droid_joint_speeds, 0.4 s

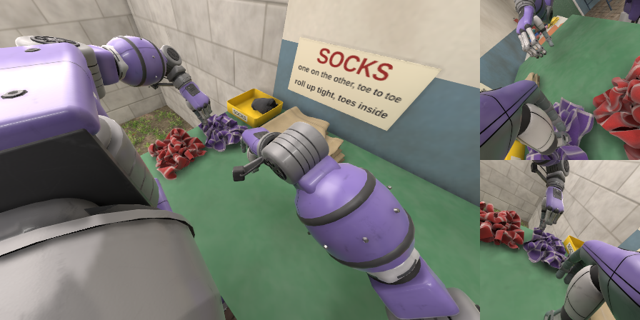R joints 82 -9 -75 105 33 -73 29, 327 287 943, 7 20 -98, 34 92 21, 51, tips 14 14 124, 21 80 125, 3 80 126, -13 80 122. L joints 115 97 -105 66 139 -85 -119, 318 564 904, 15 -5 -99, -22 97 -8, 0, tips 14 -41 123, 17 -55 124, 6 -45 62, -10 -43 56. Torso joints 408. Base. Head 55 50. Camera 138 63 1283, 37 53 -77, 82 -57 0

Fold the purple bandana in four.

[0.00, 0.00, 0.00, 0.00, 0.00, 0.00, 0.00, 0.46, 0.000, 0.000, 0.000, 0.000, 0.000, 0.000, 0.000, 0.000, 0.000, 0.000, 0.000, 0.000, 0.05, 0.13, 0.23, 0.24, -0.16, 0.05, 0.38, 1.00, 0.000, -0.003, 0.000, 0.000, 0.003, -0.002, 0.000, 0.000, 0.000, 0.000, 0.000, 0.000, 0.000, 0.000, 0.000, 0.000, 0.00, 0.00]
